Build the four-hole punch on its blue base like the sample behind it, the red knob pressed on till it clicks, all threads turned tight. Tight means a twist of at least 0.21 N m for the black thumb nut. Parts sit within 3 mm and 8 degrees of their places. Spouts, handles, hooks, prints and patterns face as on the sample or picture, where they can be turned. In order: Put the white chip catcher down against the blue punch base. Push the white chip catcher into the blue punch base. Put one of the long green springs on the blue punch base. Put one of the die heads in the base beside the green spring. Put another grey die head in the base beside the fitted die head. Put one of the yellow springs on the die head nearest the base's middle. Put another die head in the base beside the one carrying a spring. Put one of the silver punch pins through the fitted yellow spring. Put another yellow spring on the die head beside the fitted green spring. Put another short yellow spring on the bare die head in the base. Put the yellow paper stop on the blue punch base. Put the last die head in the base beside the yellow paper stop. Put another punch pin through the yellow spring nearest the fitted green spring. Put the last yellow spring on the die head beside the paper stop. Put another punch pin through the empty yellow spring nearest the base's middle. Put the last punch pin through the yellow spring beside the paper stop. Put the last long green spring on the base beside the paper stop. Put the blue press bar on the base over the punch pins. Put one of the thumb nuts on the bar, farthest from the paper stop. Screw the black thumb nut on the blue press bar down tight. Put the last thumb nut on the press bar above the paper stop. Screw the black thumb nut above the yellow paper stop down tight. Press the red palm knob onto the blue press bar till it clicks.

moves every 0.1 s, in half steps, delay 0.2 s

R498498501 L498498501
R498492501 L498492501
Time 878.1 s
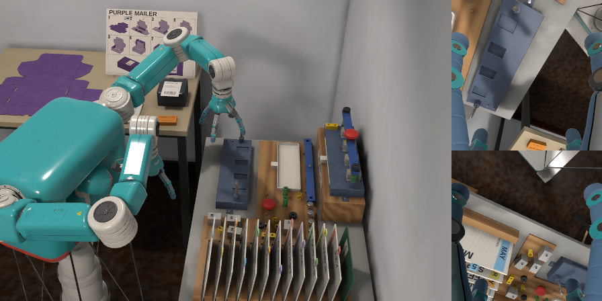C539 R452779555500600499540501592126t500427623i572500623m500572623r428500623e440741486 L503777628499600500461500408126t500573623i573500623m500427623r427500623e468735689

R498482501e500488500 L498480501e506496501
R497466500e500474500 L497466500e507486500
R497454500e498464501 L498456501e507478500
R498446501e498458504 L497446500e508476497
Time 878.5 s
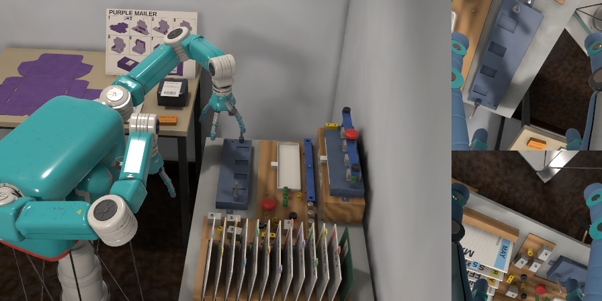C539 R452775555500600499540501592126t500427623i572500623m500572623r428500623e439738486 L503773628499600500461500408126t500573623i573500623m500427623r427500623e469733690

R498454501e500462503 L498452501e506476498
R498458501e498464501 L498458501e504474499
R500462500e500466500 L500462500e504472499
R499458498e500464500 L499458498e504472499
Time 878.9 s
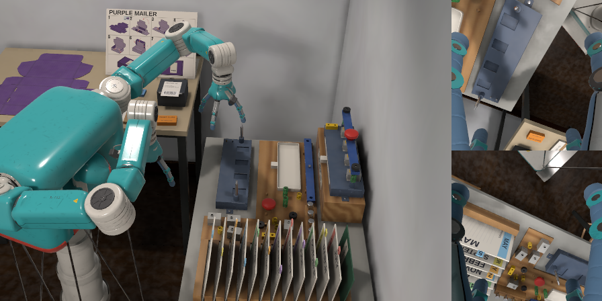C539 R452765555500600499540501592126t500427623i572500623m500572623r428500623e439730487 L503762628499600500461500408126t500573623i573500623m500427623r427500623e470727689

R497460500e500464500 L498460501e504472499
R498458501e500462500 L498460501e504472499
R498458501e500462500 L497458500e504472499
R498466501e500466500 L498464501e504474499
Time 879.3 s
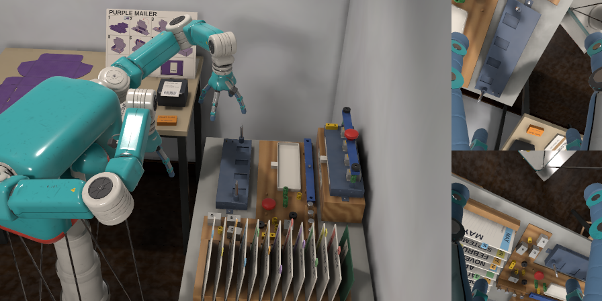C539 R452757555500600499540501592126t500427623i572500623m500572623r428500623e439721487 L503754628499600501461500408126t500573623i573500623m500427623r427500623e471721689

R498482501e502480499 L498480501e504488499
Le504502499
hold
hold
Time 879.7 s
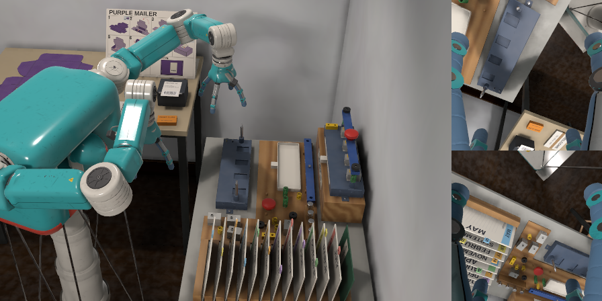C539 R452752555500600499540501592126t500427623i572500623m500572623r428500623e439716487 L503749628499600500461500408126t500573623i573500623m500427623r427500623e472718689

hold
hold
B504500499
B516500494
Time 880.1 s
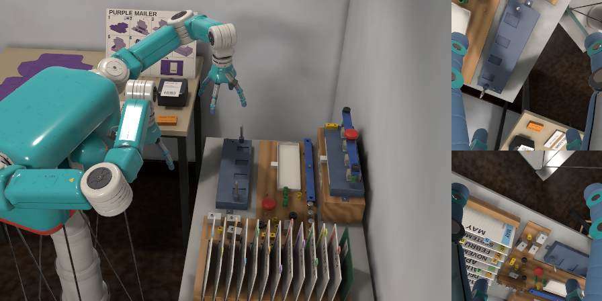C539 R452752555500600499540501592126t500427623i572500623m500572623r428500623e439717487 L503749628499600500461500408126t500573623i573500623m500427623r427500623e472718689

B531500488
B542499482
B549499479
R503498498 L503500498 B548500480
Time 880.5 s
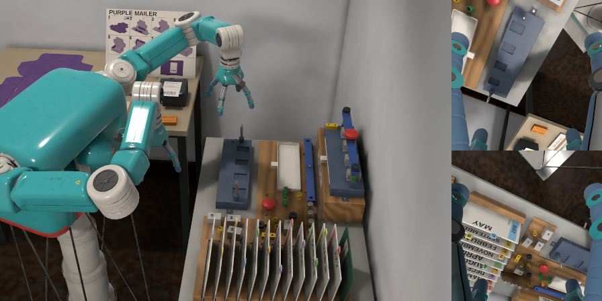C539 R463752548500600499542501591126t500427623i572500623m500572623r428500623e448716480 L516749620499600500459500409126t500573623i573500623m500427623r427500623e486718681

B541499485
B529498492
hold
hold
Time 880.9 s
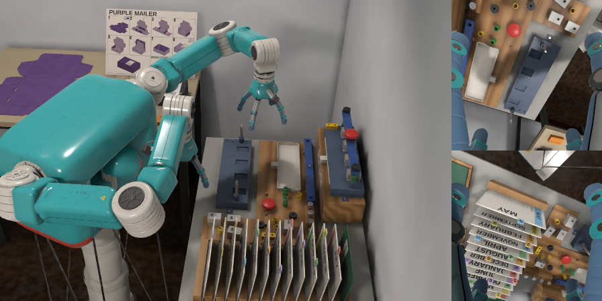C539 R479752536499600500547501588126t500427623i572500623m500572623r428500623e459716470 L536750605499600501453500412126t500573623i573500623m500427623r427500623e509718669

hold
hold
hold
hold
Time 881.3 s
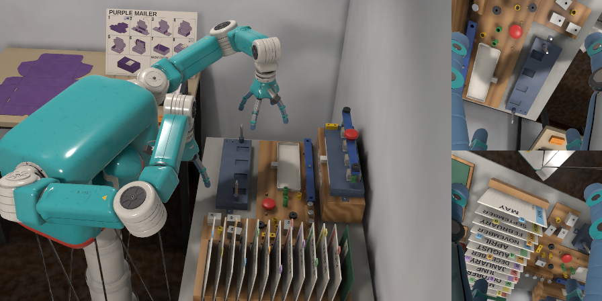C539 R478752537500600499546501589126t500427623i572500623m500572623r428500623e460716470 L535749606499600500454500411126t500573623i573500623m500427623r427500623e509718669

hold
hold
hold
hold
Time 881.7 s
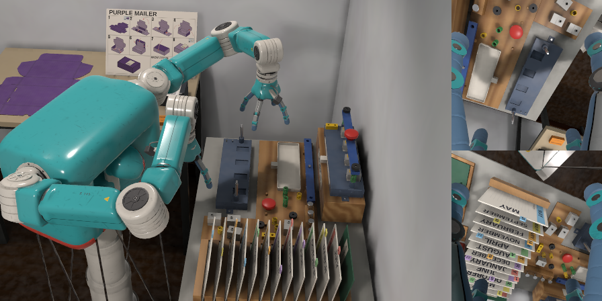C539 R478752537500600499546501589126t500427623i572500623m500572623r428500623e460716470 L535749606499600500454500411126t500573623i573500623m500427623r427500623e508718669

L501492502500496500500t500496500i496500500m500504500r504500500 B500500500
L499488508500490500500t500488500i488500500m500512500r512500500e494486502
L501500514500478500500t500488500i488500500m500512500r512500500e484482512
L503518518500468500500t500490500i489500500m500511500r511500500e480488517
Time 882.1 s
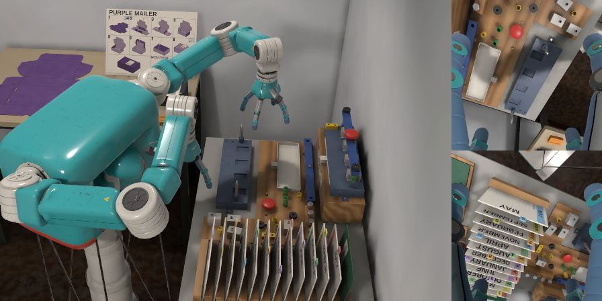C539 R478752537499600499546501589126t500427623i572500623m500572623r428500623e460716470 L535748607499600501457500409121t500567624i567500624m500433624r433500624e508717670

L506526521500464500500t500494500i489500500m500511500r511500500
L505526524500464500500t500495500i489500500m500511500r511500500
L504526522500464500500t500495500i489500500m500511500r511500500
L504526522499464498500t500494500i489500500m500511500r511500500
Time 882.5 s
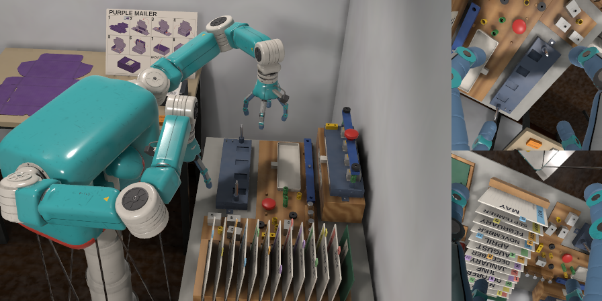C539 R479752537499600499546501589126t500427623i572500623m500572623r428500623e460716470 L536754611499600501482500402096t500556624i553500624m500447624r447500624e503715673

L506528521499464498500t500493500i489500500m500511500r511500500
L506528521500464500500t500492500i489500500m500511500r511500500
L504526522500464500500t500491500i488500500m500512500r512500500
L504526522500464500500t500491500i488500500m500512500r512500500
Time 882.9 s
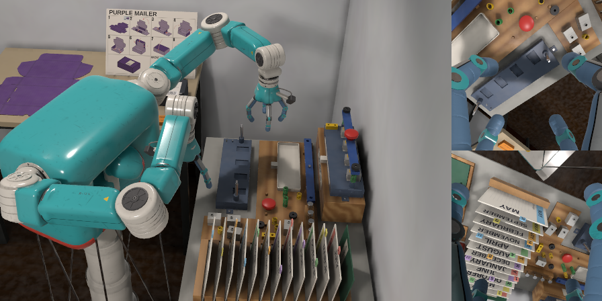C539 R479752537499600499546501589126t500427623i572500623m500572623r428500623e460716470 L538761616499600500510500401075t500548624i540500624m500460624r460500624e500715677

L503526520500464500500t500489500i489500500m500511500r511500500
L506526521500464500500t500488500i494500500m500506500r506500500
L506528521500464500500t500487499i496500499m500504499r504500499
L507528522500462500500t500491497i486500495m500514495r514500495
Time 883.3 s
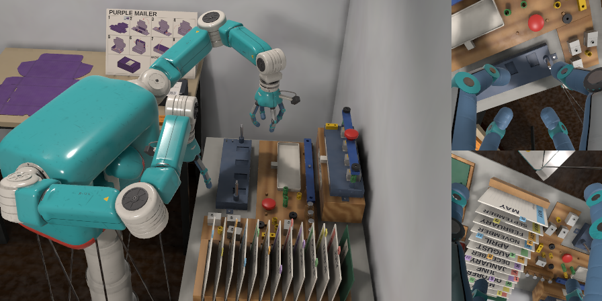C539 R479752537500600499546501589126t500427623i572500623m500572623r428500623e460716470 L539767620499600500538500407049t500535624i528500624m500472624r472500624e497714679

L504526522500462500500t500497500i499500500m500501500r501500500
L504526522500464500500t500493498i490500497m500510497r510500497
L506526521500464500500t500484494i481500490m500519490r519500490
L506526521502464499500t500500501i505500501m500495501r495500501
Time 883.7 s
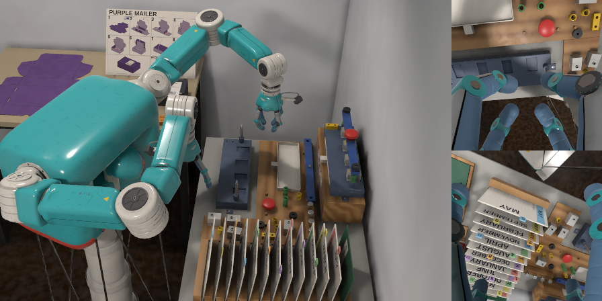C539 R479752537500600499546501589126t500427623i572500623m500572623r428500623e460716470 L540774625499600500562501422033t500526622i521500622m500479622r479500622e494714680

L504528522502464499500
L504528522499464498500
L506526521499464498500
L506526521500464500500
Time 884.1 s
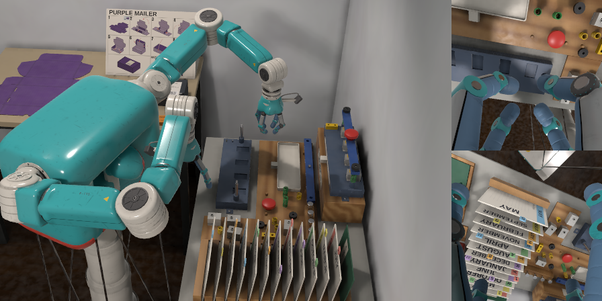C539 R479752537499600499546501589126t500427623i572500623m500572623r428500623e460716470 L542780630499600500582500442034t500525623i523500622m500477622r477500622e493713681

L504526522500464500500
L506526521500464500500
L504528522500464500500
L506528521500462500500
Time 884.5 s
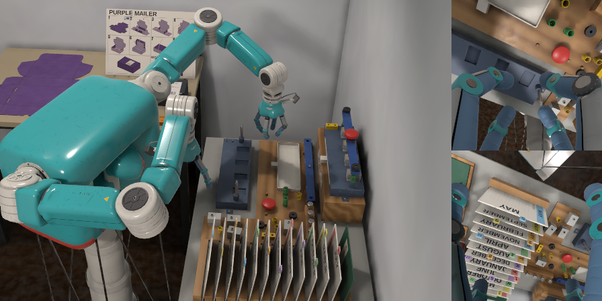C539 R479752537500600499546501589126t500427623i572500623m500572623r428500623e460716470 L543787634499600500594501467038t500526623i526500623m500474623r474500623e492714682

L506526521500462500500
L504526522500464500500
L504526522500464500500
L506526521500464500500
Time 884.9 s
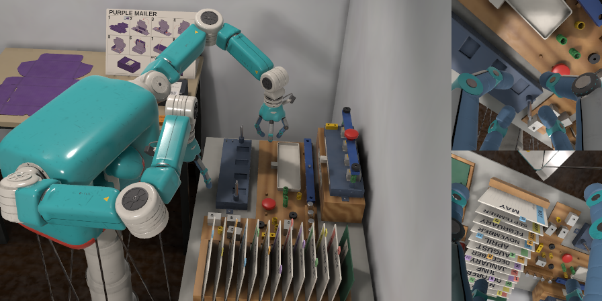C539 R479752537500600499546501589126t500427623i572500623m500572623r428500623e460716470 L545793639499600500600501496038t500526623i526500623m500474623r474500623e492715682

L506528521500464500500
L506528521500464500500
L506528521500464500500
L506528521499464498500
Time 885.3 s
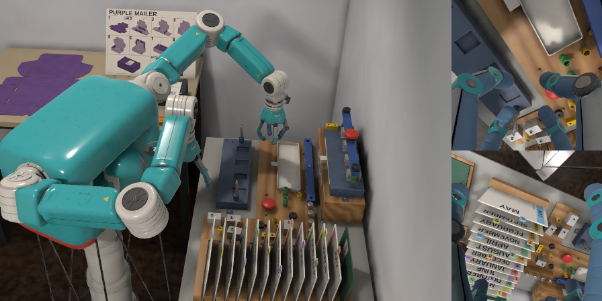C539 R479752537500600499546501589126t500427623i572500623m500572623r428500623e460716470 L546800644499600500597501523038t500526623i526500623m500474623r474500623e492717683

L504526522500464500500
L504526522500462500500
L504528522500464500500
L506526521500464500500
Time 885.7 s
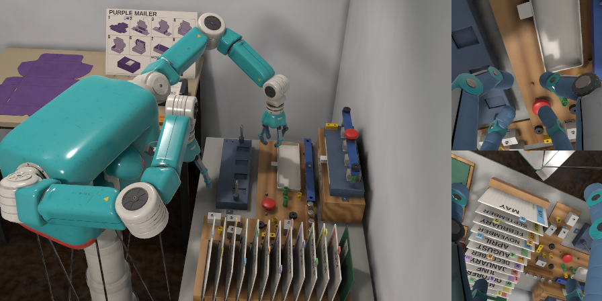C539 R479752537500600499546501589126t500427623i572500623m500572623r428500623e460716470 L547807648499600500587501550038t500526623i526500623m500474623r474500623e493719683

L506526521500464500500
L506528521502464499500
L506528521502464499500
L506526521500464500500
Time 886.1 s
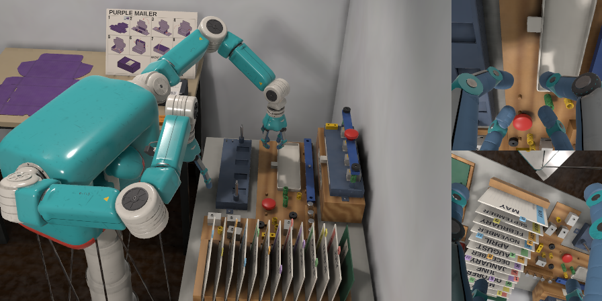C539 R479752537500600499546501589126t500427623i572500623m500572623r428500623e460716470 L549813653499600500569500572038t500526623i526500623m500474623r474500623e494723683

L504526522500462500500
L504526522500464500500
L506526521500464500500
L506528521500464500500
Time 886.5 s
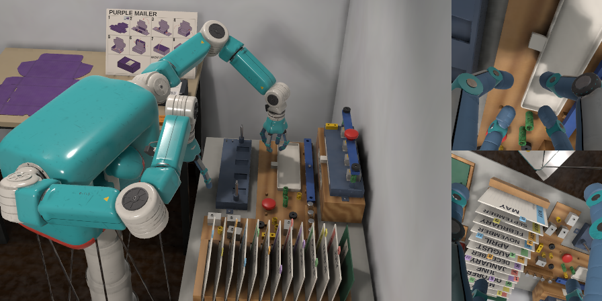C539 R479752537500600499546501589126t500427623i572500623m500572623r428500623e460716470 L550820658499600500546500589038t500526623i526500623m500474623r474500623e495726683

L506528521500464500500
L506526521499464498500
L503522518499468498500
L501518514500474500500
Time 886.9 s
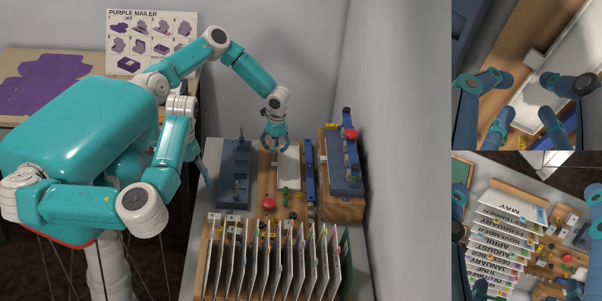C539 R479752537500600499546501589126t500427623i572500623m500572623r428500623e460716470 L552826662500600500520500598038t500526623i526500623m500474623r474500623e496730682

L502508509500486500500
hold
L498498501
hold
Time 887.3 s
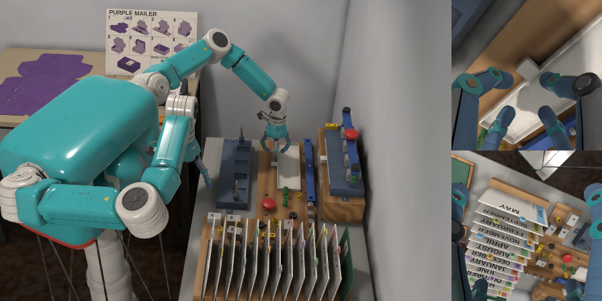C539 R479752537500600499546501589126t500427623i572500623m500572623r428500623e460716470 L552829664500600499508501600038t500526623i526500623m500474623r474500623e496732682

hold
hold
L500496500
L498494501
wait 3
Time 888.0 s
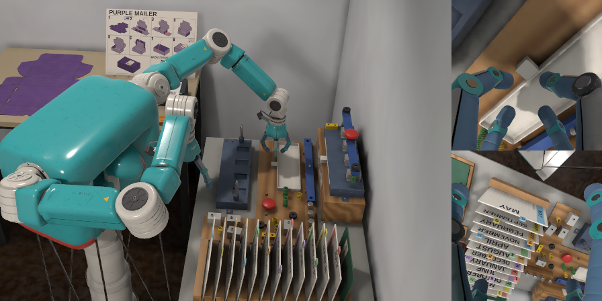C539 R479752537499600499546501589126t500427623i572500623m500572623r428500623e460716470 L552829664500600500508500600038t500526623i526500623m500474623r474500623e496732682

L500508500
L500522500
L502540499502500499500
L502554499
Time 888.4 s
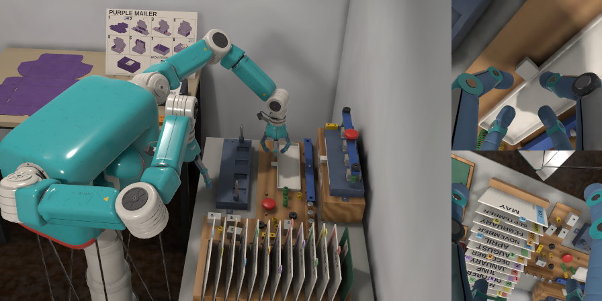C539 R479752537500600499546501589126t500427623i572500623m500572623r428500623e460716470 L552831664500600500508501600038t500526623i526500623m500474623r474500623e497734682

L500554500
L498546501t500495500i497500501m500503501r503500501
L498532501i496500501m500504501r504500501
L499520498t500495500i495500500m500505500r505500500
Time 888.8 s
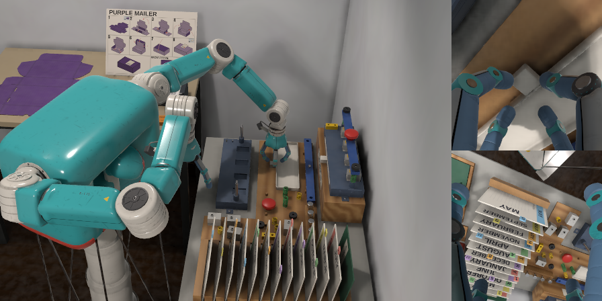C539 R479752537500600499546501589126t500427623i572500623m500572623r428500623e460716470 L552843664500600500508500600036t500524623i525500623m500475623r475500623e499742680

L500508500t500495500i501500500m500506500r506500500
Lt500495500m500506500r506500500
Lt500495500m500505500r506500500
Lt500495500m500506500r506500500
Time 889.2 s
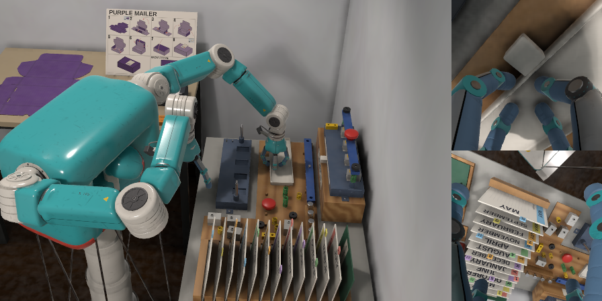C539 R478752537500600500546501589126t500427623i572500623m500572623r428500623e460716470 L553845664500600500508500600023t500518623i525500624m500481623r481500624e499745679

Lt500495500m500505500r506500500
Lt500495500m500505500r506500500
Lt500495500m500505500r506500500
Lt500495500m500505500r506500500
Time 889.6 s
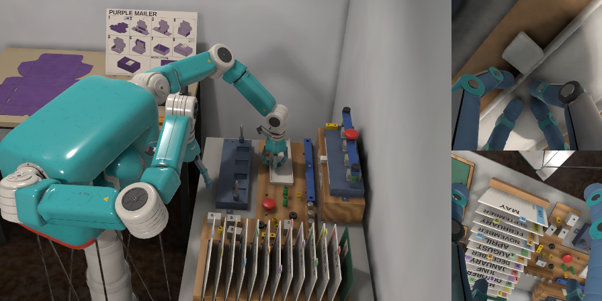C539 R478752537500600499546501589126t500427623i572500623m500572623r428500623e460716470 L553845664501600500508500600011t500511623i526500624m500487623r487500624e499745679

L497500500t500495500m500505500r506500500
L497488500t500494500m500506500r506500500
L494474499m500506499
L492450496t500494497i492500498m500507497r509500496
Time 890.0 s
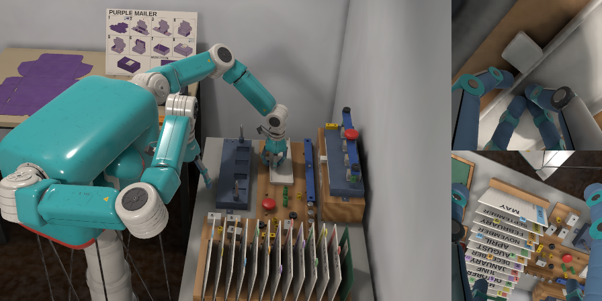C539 R479752537499600499546501589126t500427623i572500623m500572623r428500623e460716470 L552845664500600500508500600002t500507624i526500624m500492624r492500625e499744679

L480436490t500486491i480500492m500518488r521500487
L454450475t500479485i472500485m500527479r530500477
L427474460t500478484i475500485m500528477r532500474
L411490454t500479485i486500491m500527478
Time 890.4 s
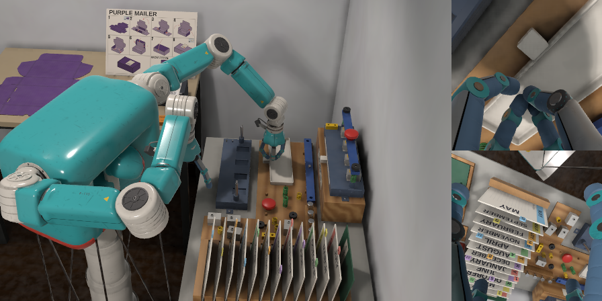C539 R479752537499600499546501589126t500427623i572500623m500572623r428500623e460716470 L547834661500600500508500600000t500504623i509500617m500495623r493500625e496734682

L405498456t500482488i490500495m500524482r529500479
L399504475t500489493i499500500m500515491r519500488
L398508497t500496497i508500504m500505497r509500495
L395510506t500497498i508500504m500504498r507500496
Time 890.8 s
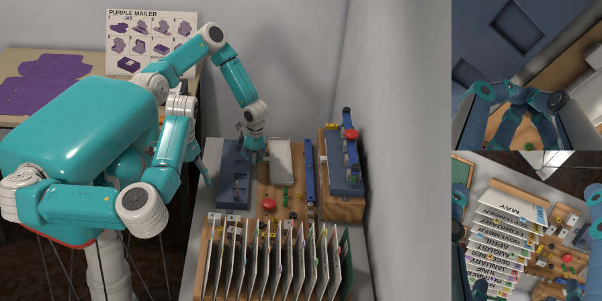C539 R479752537499600499546501589126t500427623i572500623m500572623r428500623e460716470 L527834653501600501508499600000t500504623i508500618m500495623r493500625e491726685

L394510509t500496497
L394508509m500504497
L400508507t500496497
L435504504500502500500
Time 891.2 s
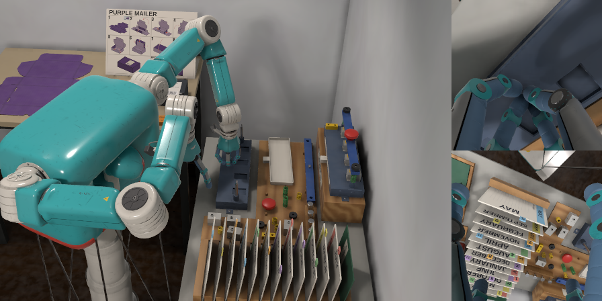C539 R479752537499600499546501589126t500427623i572500623m500572623r428500623e460716470 L503836655500600500508500600000t500505623i516500621m500494623r492500625e486720687

L470500503
L485498504t500499500i500500502m500500501r502500499
L487498502500502500500i498500502m500501501
L484498502i497500501
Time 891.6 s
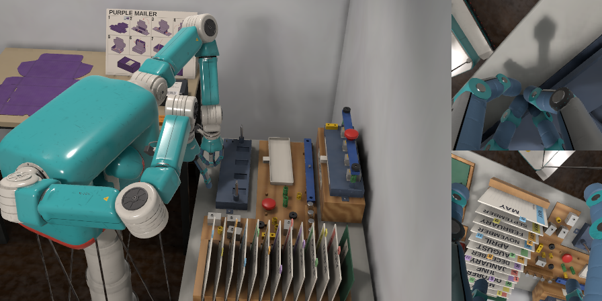C539 R479752537499600499546501589126t500427623i572500623m500572623r428500623e460716470 L494837655500600500509500600000t500506623i517500622m500493623r492500625e485719687

L484498502t500499499i495500500
L486498501500502500500i494500500m500502499
L486500501i495500500
L484500502t500501499i494500499m500502499e489504506
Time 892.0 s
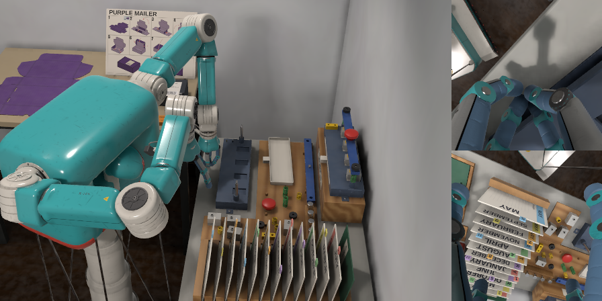C539 R478752537500600499546501589126t500427623i572500623m500572623r428500623e460716470 L491837655501600500511500599000t500506623i512500624m500493624r491500625e485719688

L484498502i494500499e484504509
L481498502501502502500t500502499i494500499e484502512
L481498502t500502500i493500500r504500499e484506509
L484498502t500498498i493500496m500506496r508500495e483504510
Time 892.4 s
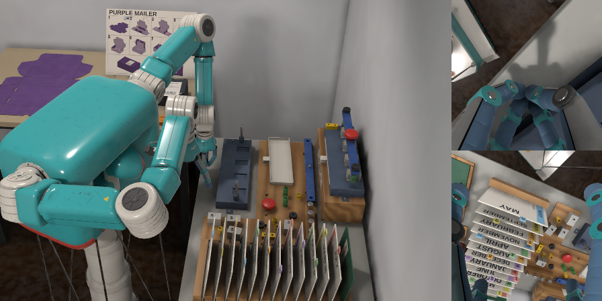C539 R478752537500600499546501589126t500427623i572500623m500572623r428500623e460716470 L487837656500600501511499599001t500508623i509500624m500494624r491500625e482719689

L472498503499502498500t500490493i482500487m500517488r519500487e477504512
L458498504499504498500t500486490i477500482m500523483r524500482e468506517
L452498506500504500500t500494497i488500492m500512493r513500492e462510519
L455496506500506500500t500500501i497500498m500504498r504500498e460510517
